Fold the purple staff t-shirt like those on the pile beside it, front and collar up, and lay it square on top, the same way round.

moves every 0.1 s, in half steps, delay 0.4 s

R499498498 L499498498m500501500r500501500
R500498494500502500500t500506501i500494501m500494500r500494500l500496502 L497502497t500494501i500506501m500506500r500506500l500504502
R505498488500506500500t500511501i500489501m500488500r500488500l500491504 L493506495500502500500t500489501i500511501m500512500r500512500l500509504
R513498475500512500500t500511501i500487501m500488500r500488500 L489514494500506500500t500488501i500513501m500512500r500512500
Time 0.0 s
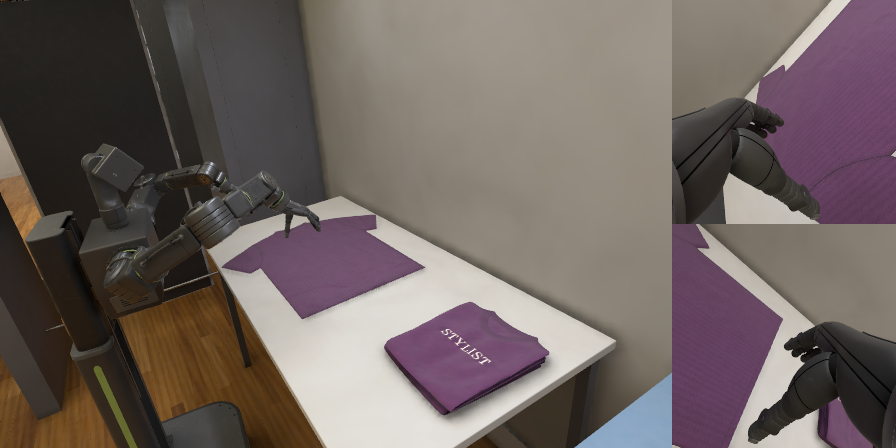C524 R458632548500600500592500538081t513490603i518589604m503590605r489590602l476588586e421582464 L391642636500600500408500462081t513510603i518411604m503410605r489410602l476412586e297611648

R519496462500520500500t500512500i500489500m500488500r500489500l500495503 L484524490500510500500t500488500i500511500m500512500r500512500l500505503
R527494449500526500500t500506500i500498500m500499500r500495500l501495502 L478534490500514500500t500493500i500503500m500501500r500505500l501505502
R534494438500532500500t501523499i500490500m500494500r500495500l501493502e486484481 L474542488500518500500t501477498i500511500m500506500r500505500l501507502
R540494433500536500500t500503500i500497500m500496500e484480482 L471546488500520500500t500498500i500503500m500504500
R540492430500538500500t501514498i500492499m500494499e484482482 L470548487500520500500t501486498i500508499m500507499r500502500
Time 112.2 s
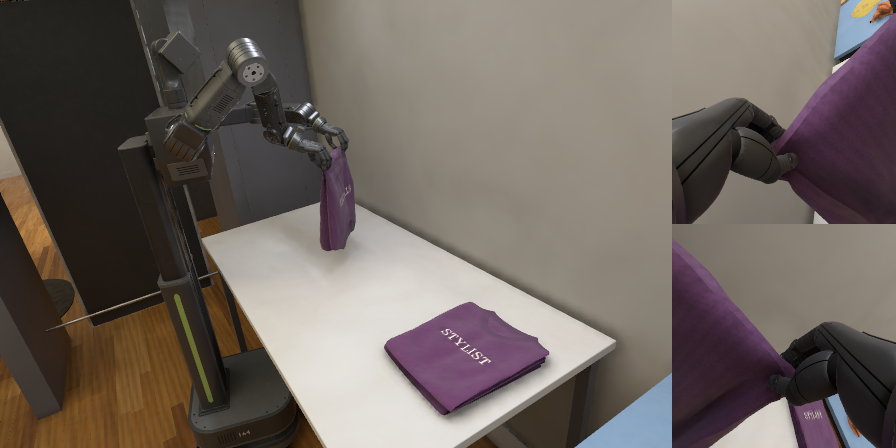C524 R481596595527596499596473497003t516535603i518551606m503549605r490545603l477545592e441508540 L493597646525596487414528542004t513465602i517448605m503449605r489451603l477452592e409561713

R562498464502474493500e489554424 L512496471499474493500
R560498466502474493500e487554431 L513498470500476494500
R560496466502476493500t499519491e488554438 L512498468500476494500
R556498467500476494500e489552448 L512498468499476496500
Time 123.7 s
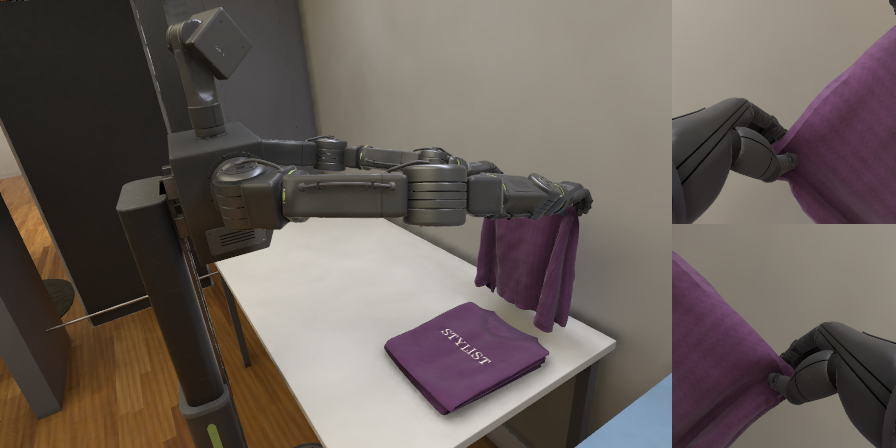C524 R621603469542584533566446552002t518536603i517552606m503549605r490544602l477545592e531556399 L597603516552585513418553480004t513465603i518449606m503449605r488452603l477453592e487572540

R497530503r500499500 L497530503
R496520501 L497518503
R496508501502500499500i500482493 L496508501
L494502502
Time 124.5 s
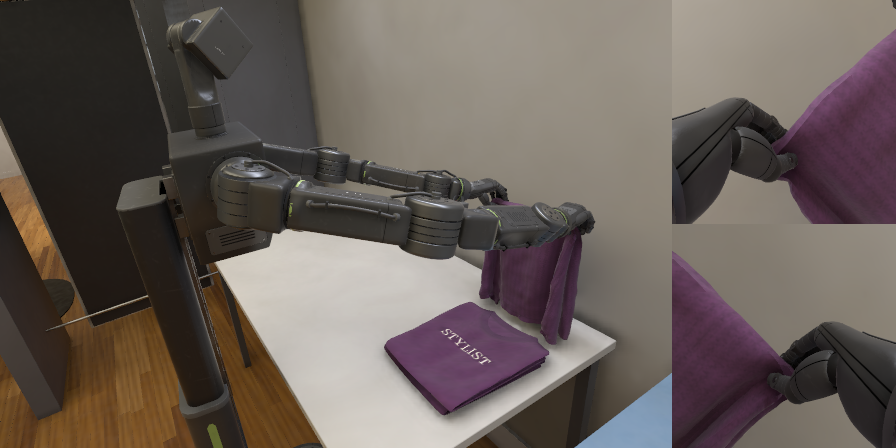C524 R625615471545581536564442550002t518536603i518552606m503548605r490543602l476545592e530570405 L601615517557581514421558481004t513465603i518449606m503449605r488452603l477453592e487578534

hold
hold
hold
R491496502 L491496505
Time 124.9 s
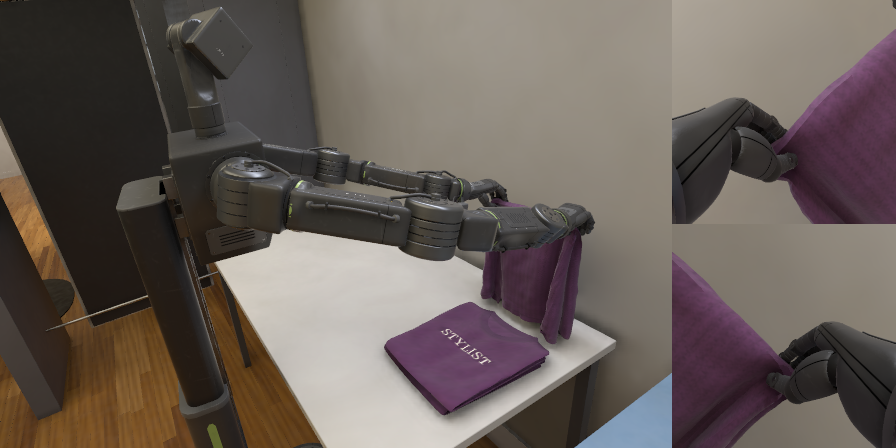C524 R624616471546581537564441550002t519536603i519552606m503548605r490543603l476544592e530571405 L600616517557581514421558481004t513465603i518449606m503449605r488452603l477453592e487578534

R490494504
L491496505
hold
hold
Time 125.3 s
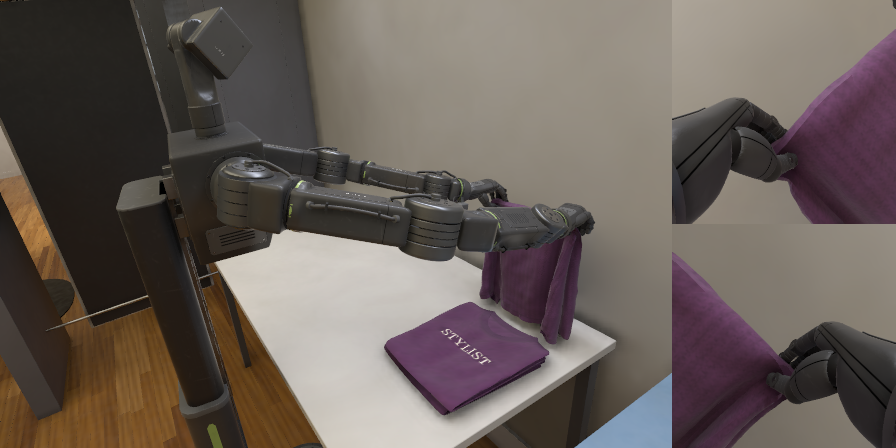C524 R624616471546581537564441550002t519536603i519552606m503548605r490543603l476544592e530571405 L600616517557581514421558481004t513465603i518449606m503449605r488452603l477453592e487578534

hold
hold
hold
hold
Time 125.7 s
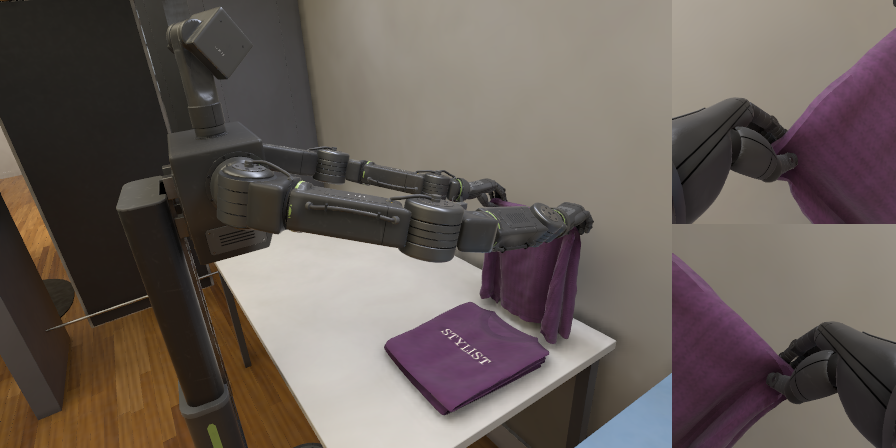C524 R624615471546581537564441550002t519536603i519552606m503548605r490543603l476544592e530571404 L600615518557581514421558481004t513465603i518449606m503449605r488452603l477453592e487578535

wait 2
R490498498 L493498501
R487500498 L489498499
R481502493 L480500496
R475502490 L474500491
R466506485 L467502487
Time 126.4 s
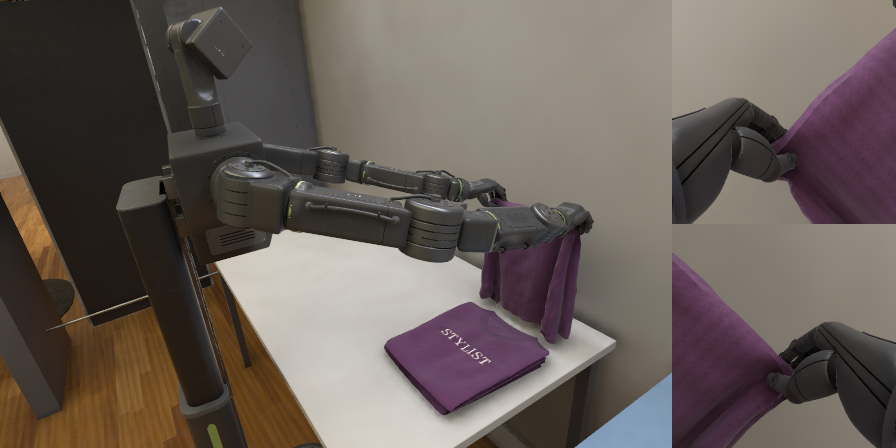C524 R624615471546581537564441550002t519536603i519552606m503548605r490543603l476544592e530571404 L600615518557581514421558481004t513465603i518449606m503449605r488452603l477453592e487578535

R459506483 L461504483
R453510480e476536455 L456508480
R450510477498500501500e473536454 L450510477
R446512475e468542454 L446512475500500503500
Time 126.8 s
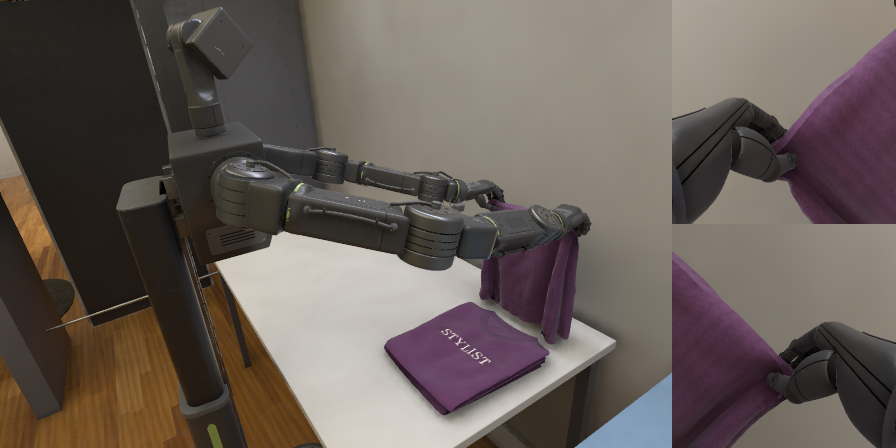C524 R621616470546581537564441550002t519536603i519552606m503548605r490543603l476544592e528573399 L597616516557581514421558481004t513465603i518449606m503449605r488452603l477453592e485580538

R442514474498500501500 L443514475
R441516472498500501500 L442516474
R442516471498500501500 L442518474500500503500
R444516472498500501500 L442518474e486514515
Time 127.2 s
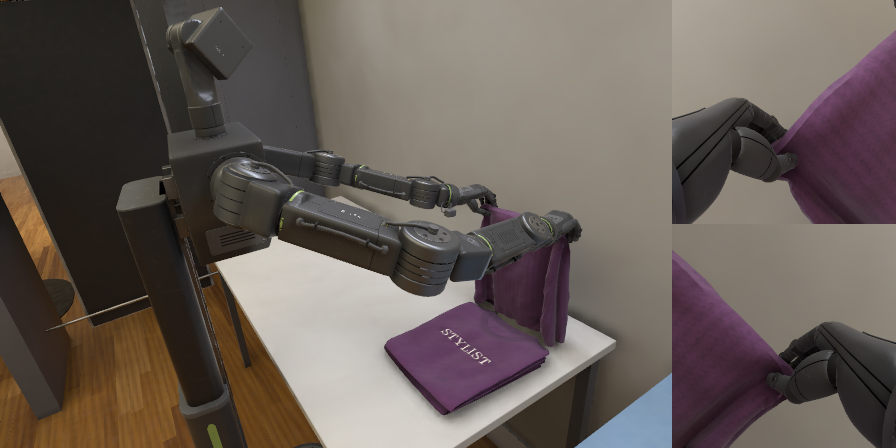C524 R614618466546581536564442550002t519536603i519552606m503548605r490543603l476544592e524579391 L590618513557581514421558481004t513465603i518449606m503449605r488452603l477453592e482582542

R444518472497500503500e464528462 L443520475498500504500
R444520472e463528464 L445520474
R443522475498500504500e462526466 L445522474498500504500
R445524474e462524469 L445524474498500504500
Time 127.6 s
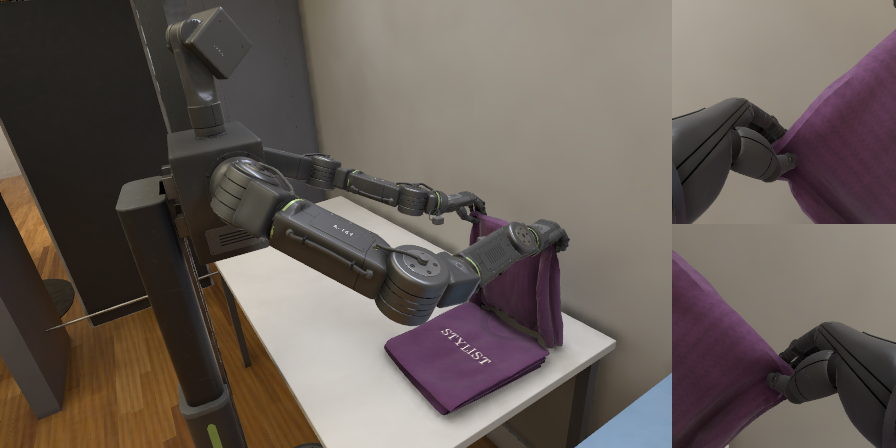C524 R606620462545582535565443551002t519536603i519552606m503548605r490543603l476544592e519584385 L582620509555582514420557481004t513465603i518449606m503449605r488452603l477453592e480585545

R445526474498500504500e462524472 L445526474
R445528474497500503500e462522472 L446526475498500504500
R446530475495500504500e461522473 L446528475500500506500
R446530475495498504500e460522476 L446530475500500506500
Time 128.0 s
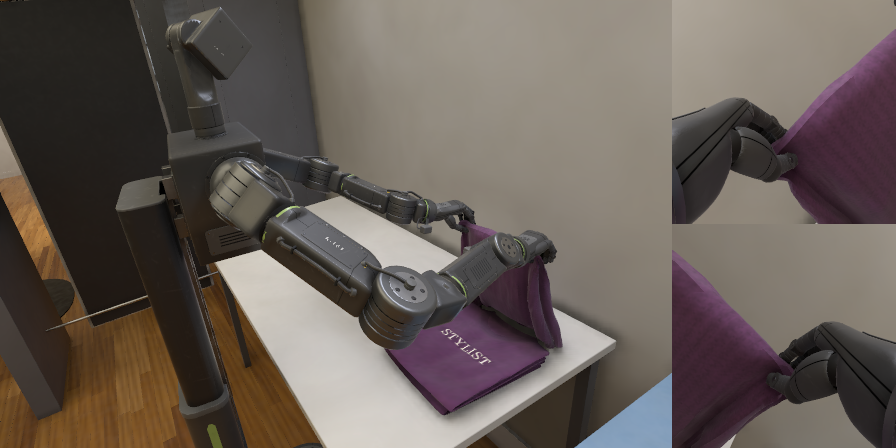C524 R598624457544583534566445551002t519536603i519552606m503548605r490543603l476544592e512588378 L574624504554583513419556480004t513465603i518449606m503449605r488452603l477453592e478588547

R448530477497498505500e462518478 L446532475498500507500
R449532475497500505500e463514476 L448534477
R449534475497500505500e463514479 L449532475497500505500
R449534475495500504500e462516481 L450534477498500507500
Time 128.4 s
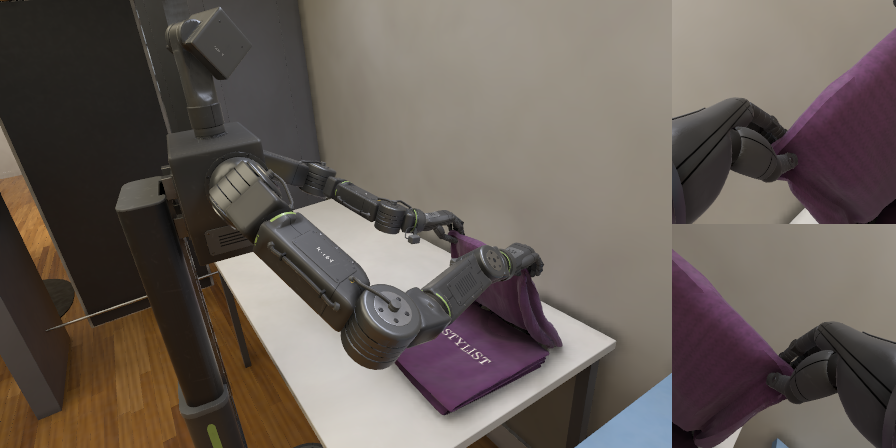C524 R589629453542585533567447552002t519536603i519552606m503548605r490543603l476544592e505592373 L565629500552585513418553480004t513465603i518449606m503449605r488452603l477453592e475591548

R450534477495500504500e463516482 L450534477
R452536478495500504500e464512484 L450536477498500507500
R452536478495500507500e464514486 L452536478498500507500
R452538478495500507500e463514488 L453536477498500507500
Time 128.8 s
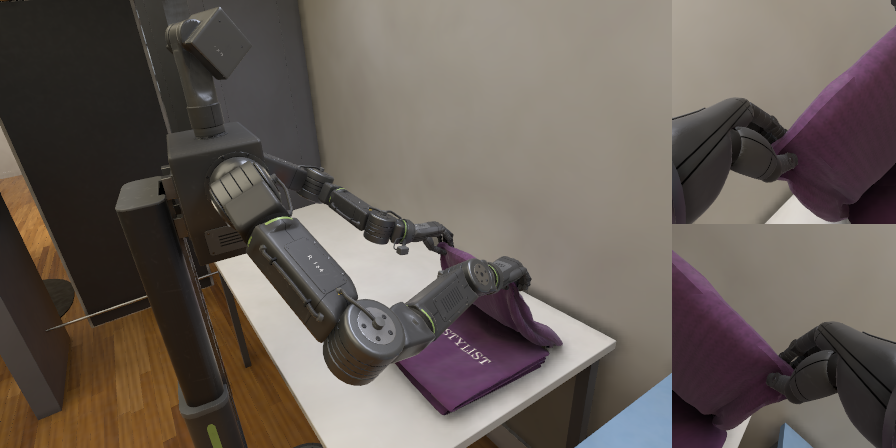C524 R581634448539586531568450553002t519536603i519552606m503548605r490543603l476544592e499595369 L557634496549586512416551479004t513465603i518449606m503449605r488452603l477453592e473595548

R452538478495500507500 L453538477498500507500
R452540478495500507500 L455540479498500507500
R455540479495500507500 L453542480497500508500e477534486
R456542480494500505500e468510491 L454542481498500510500e469542482
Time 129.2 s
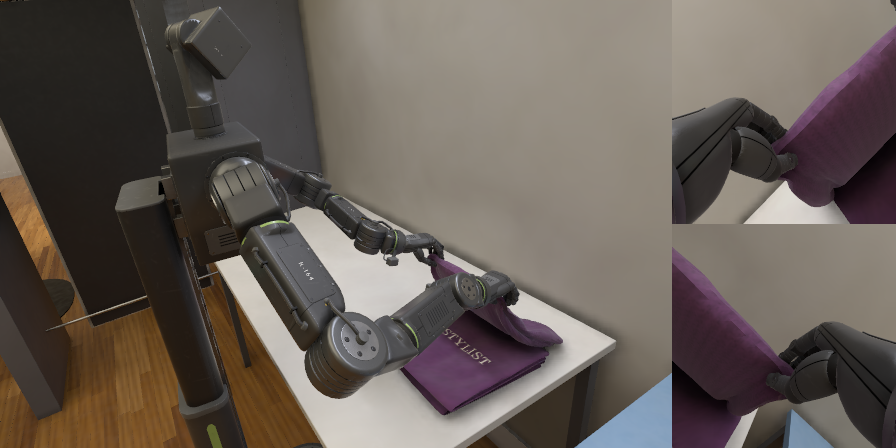C524 R574640445537588529569453554002t519536603i519552606m503548605r490543603l476544592e492598366 L550640492546588511414547479004t513465603i518449606m503449605r488452603l477453592e470598546

R456542480494500505500e466516495 L456544480498500510500e460548479
R457544482494500508500e468514497 L457544482498500510500e458550476
R457544482494500508500 L457544482497500508500e455548473
R460544482494500508500t498520490 L460544482497500508500e456544475
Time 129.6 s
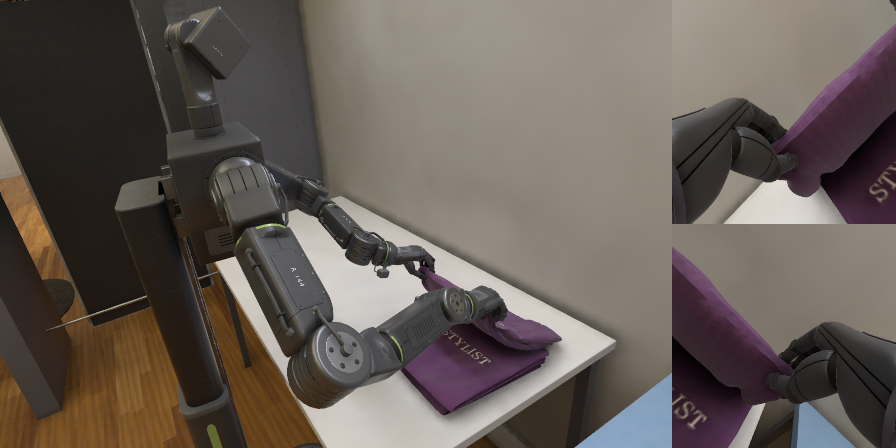C524 R567647441534590527571457556002t519536603i519552606m503548605r490543603l476544592e486599363 L543647488542590510412543479004t513465603i518449606m503449605r488452603l477453592e468602545

R460544482492500507500 L461544483498500507500e463536476
R463544482492500507500 L464544484499500508500
R466542485495500507500 L466544485499500508500
R468542485495500507500 L467544487497500508500
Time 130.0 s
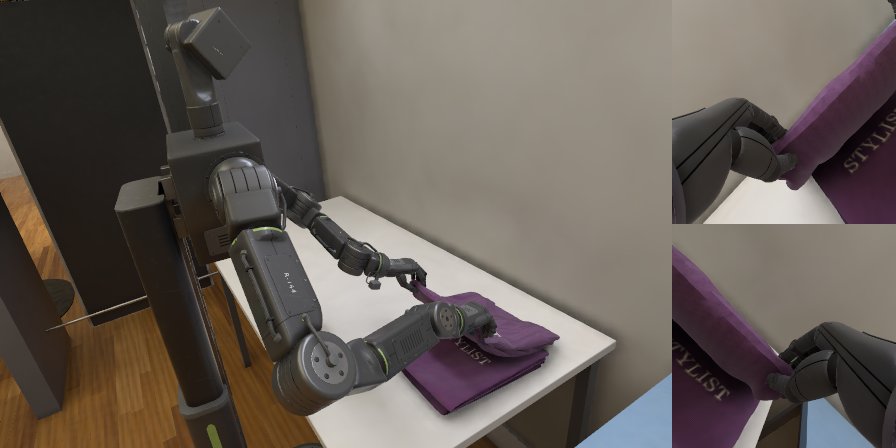C524 R559656437530593524573462557002t519536603i519552606m503548605r490543603l476544592e480602362 L535656484536593509410537478004t513466603i518449606m503449605r488452603l477453592e459612540

R470542487495500507500 L470542487497500508500
R472540487495500507500 L471540488497500508500
R475536490495500507500 L475536490498500507500
R476534491494500505500 L476534491498500507500
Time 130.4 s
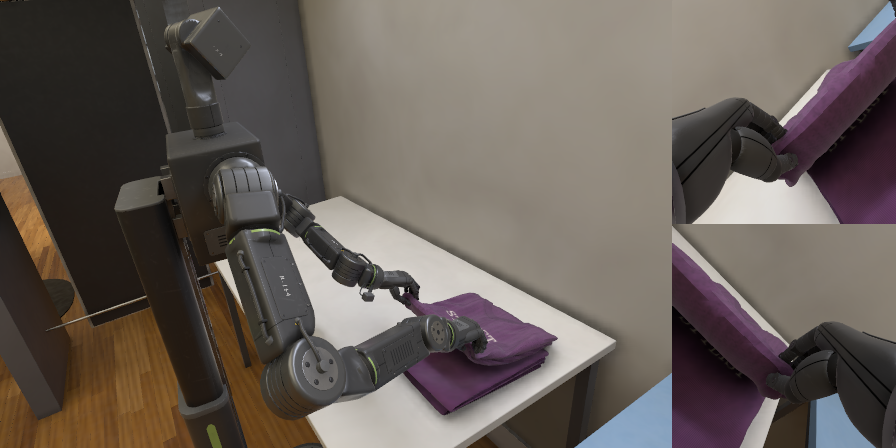C524 R554662435526594521574466558002t519536603i519552606m503548605r490543603l476544592e477603362 L530662482533594509408534478004t513466603i518449606m503449605r488452603l477453592e456615538

R479532492494500505500 L479530492498500507500
R481528493495500504500 L481528493
R483522493497500505500 L483524493498500504500e499502493
R486518496 L486520496498500504500
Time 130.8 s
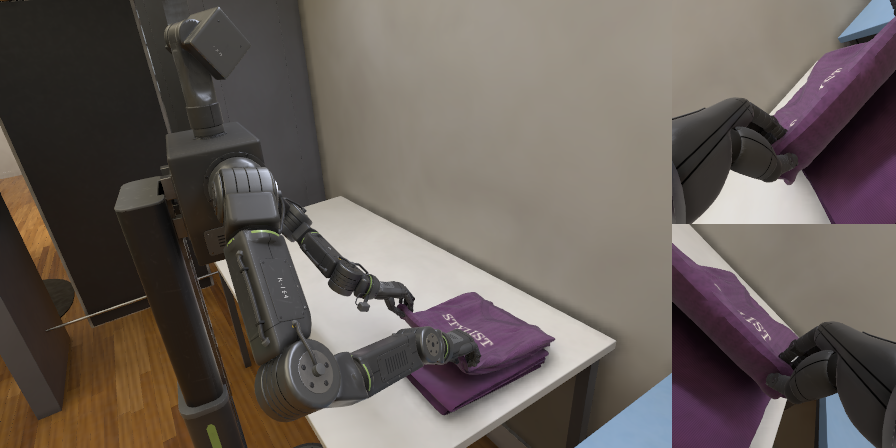C524 R550670432523596518575471559002t519535603i519552606m503548605r490543603l476544592e475604362 L526670479528596507407529477004t513466603i518449606m503449605r489452603l477453592e453618535

R489514496497500503500 L489516496
R492512499 L490510498498500504500
R493506498498500501500 L493506498
hold
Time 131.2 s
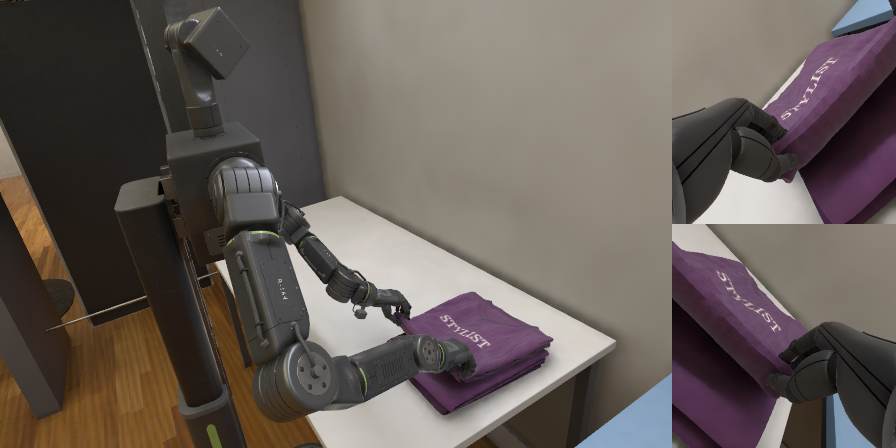C524 R547674431520597516576474560002t519535603i519552606m503548605r490543603l476544592e474605362 L523674478526596506406526477004t513466603i518449606m503449605r489452603l477453592e452619534

R497500500
L496500501
hold
hold
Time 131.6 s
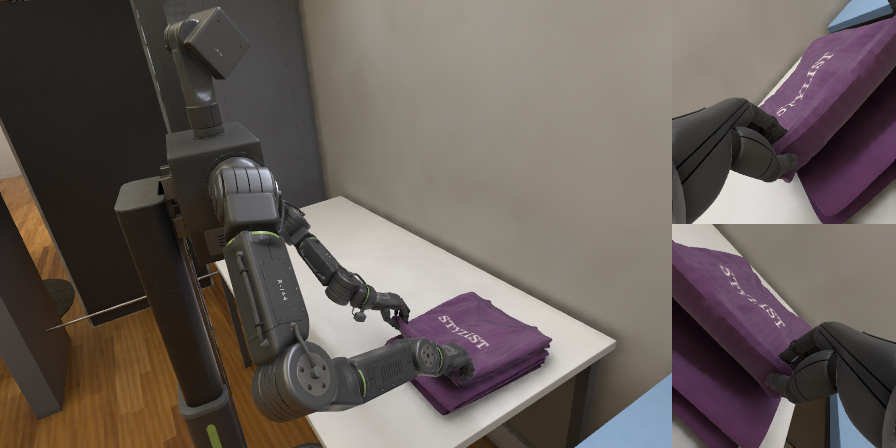C524 R546676431519597515576475560002t519535603i519552606m503548605r490543603l476544592e473605363 L522676478524597506406524477004t513466603i518449606m503449605r489452603l477453592e452619533

hold
hold
L498498501
R500498500 L501500502
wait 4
R496500498 L494500500
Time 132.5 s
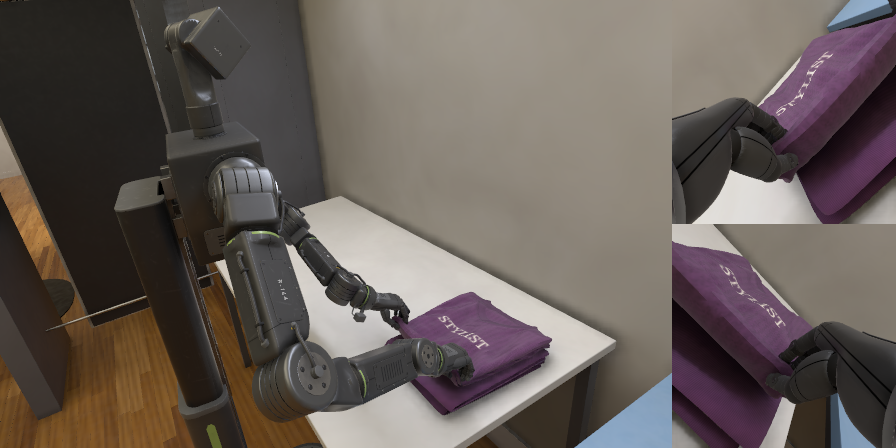C524 R546676431519597515576476560002t519535603i519552606m503548605r490543603l476544592e474605363 L522676478523597506406524477004t513466603i518449606m503449605r489452603l477453592e452619533

R493504498 L493504498
R492508497 L490508498502500499500
R490510495500500497500 L489510496500500497500
R489512494 L488512495
R486512493502500496500 L486512493500500497500
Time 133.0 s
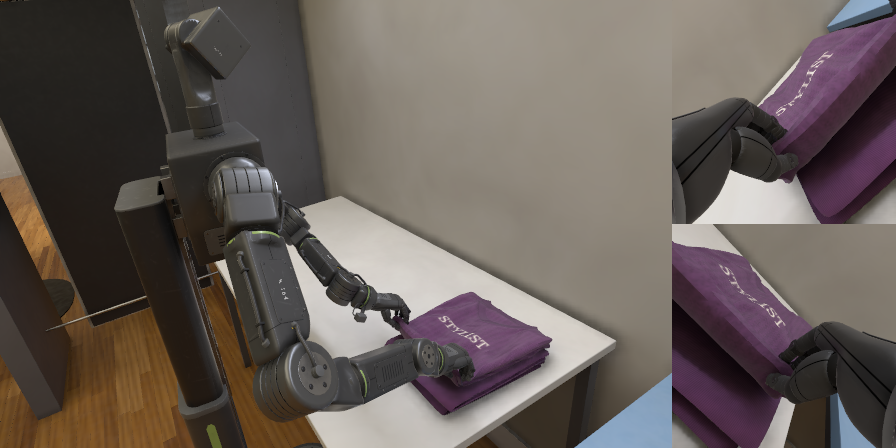C524 R546676431519597515576476560002t519535603i519552606m503548605r490543603l476544592e474605363 L523676477523597506406524477004t513466603i518449606m503449605r489452603l477453592e452619533

R486512493 L486512493500500497500
R486512493 L486514493502500496500
R488512492502500499500 L488512495
R488512495502500499500 L489510496
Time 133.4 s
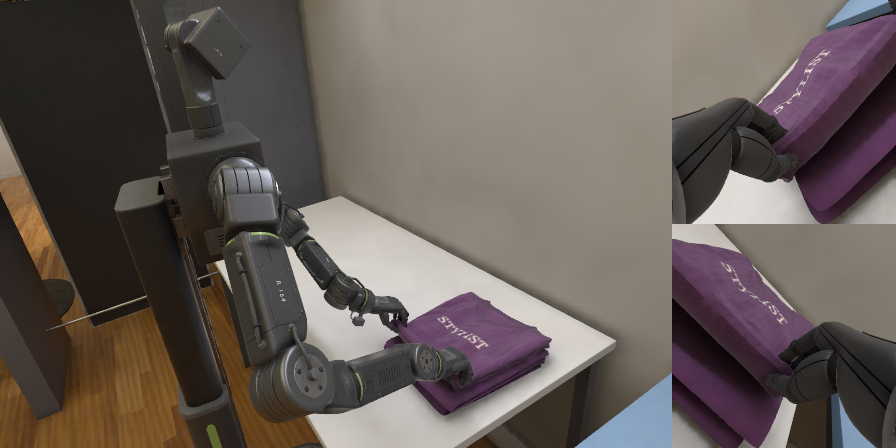C524 R545678430520597516576475560002t519535603i519552606m503548605r490543603l476544592e472606363 L521678477525597506406525477004t513466603i518449606m503449605r489452603l477453592e451620532

R490508495 L492506497
R493504498 L493506498
hold
hold
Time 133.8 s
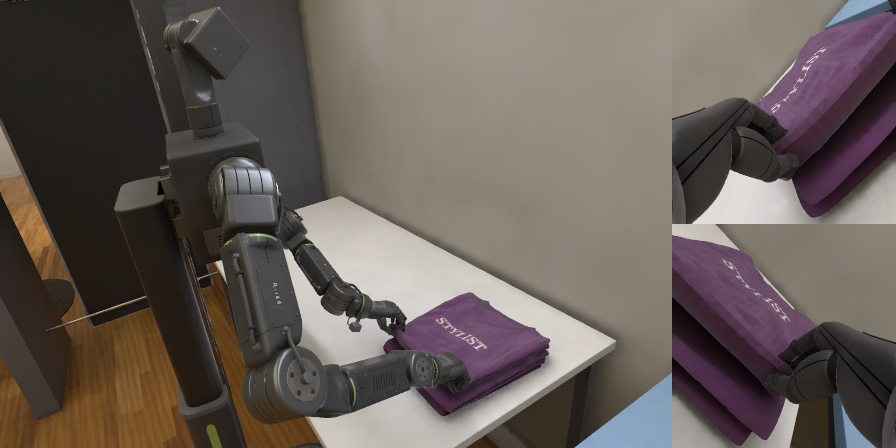C524 R544680428521596517576473559002t518535603i519552606m503548605r490543603l476544592e470607364 L520680475526596507406527477004t513466603i518449606m503449605r489452603l477453592e450621530

hold
hold
hold
hold
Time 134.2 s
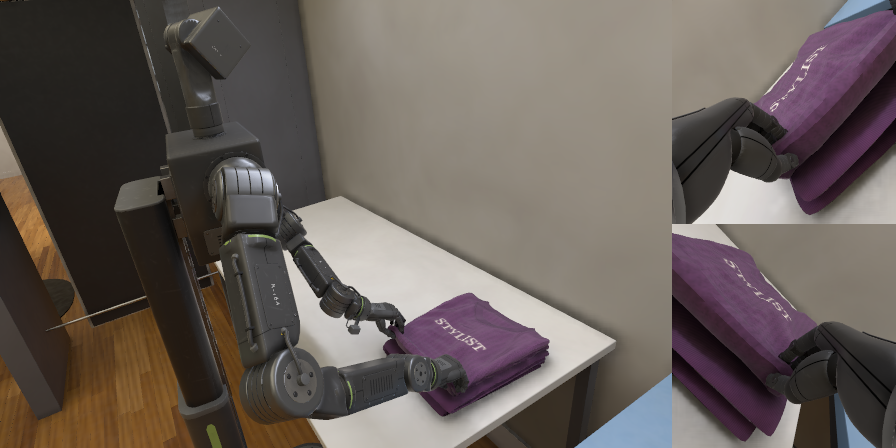C524 R543681428521596517576473559002t518535603i519551606m503548605r490543603l476544592e468608364 L519681475526596507406527477004t513466603i518449606m503449605r489452603l477453592e449621530

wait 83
R497500500t497519491i498484494m501494497 Lt502480491i498514495m501506498
Rt496510496i498489497m501497499r500503500l500503500 L496500501t501490496i499508497m501503499r501500499l500497500
Rt495494500i498501499m500505500r500508500l500508500 Lt500506500i500498499m500496500r501493500l500490500
R496500501497500503500t494494501i499499499m500502500l500506500 L496500501500498503500t500507501i500499499m500499500r501496500l500494500
R494498500t495488501i500505499m500507500r500510500l500508500 L494498500498498504500t500512501i500493500m500493501r500491500l500491500
R494496500495500504500t496493500i500502499m500503500r500504500 L493496498497500505500t499508501i500496501m500498501r500497500l500497500
R493496498t498490500i500507500m500507500r500508500l500508500 L493496498498500504500t500510500i500493500m500493500r500493500l500492500
R490498498498500504500t500498500i500502500m500502500r500503500l501504500 L492498497498500504500t500502500i500499500m500498500r500498500l500498500
R485498495497500505500t501495500i500506500m500506500r500507500l501507500 L488498495498500504500t500505500i500495500m500494500r500494500l500493500
